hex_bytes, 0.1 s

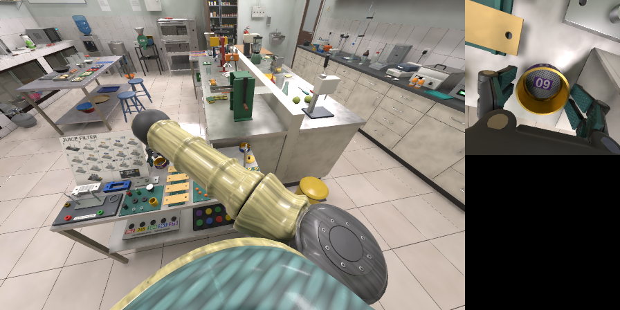R -492 772 726, 1 100 0, -98 1 -18, 95. Base. Head -41 44. Camera 802, 0 69 72, 100 0 0

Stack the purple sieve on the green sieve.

804800807800800800815800800800800800
